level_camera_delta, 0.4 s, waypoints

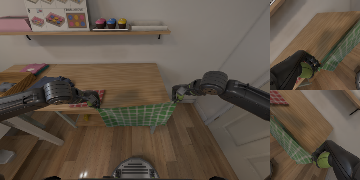R 225 406 306, 3 100 -10, -27 10 96, 0, tips 17 42 124, 22 51 126, 8 48 125, -12 47 122, -27 49 109. L -218 423 280, -2 100 -10, -20 -10 -97, 0, tips 16 -47 122, 27 -54 126, 4 -52 125, -12 -47 122, -27 -49 109. Base. Head 0 46. Camera 1429, 0 72 70, 100 0 0

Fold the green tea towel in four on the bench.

R500523504500500500500t502532482i496479490m498490495r500501500l500500500 L499521501500500500500t503476486i492518492m501507496r500500500l500499500 B500500500 E503500
